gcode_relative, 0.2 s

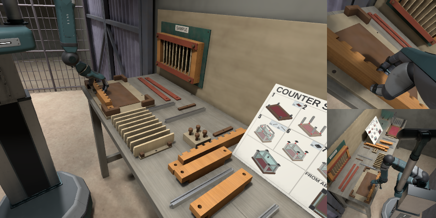R 62 447 36, -6 1 -100, 13 99 0, 25, tips 16 27 124, 21 68 125, 5 67 125. Base. Camera 1038 99 482, -66 57 -49, 63 77 3

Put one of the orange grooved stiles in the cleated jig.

G91 G1 X-0.2 Y0.1 Z-0.8 A0.0 B0.0 C0.0 S12.5
M100 (thumb) -3.6 -36.2 15.1
M100 (index) 1.1 24.2 8.3
M100 (middle) 0.4 13.6 5.0
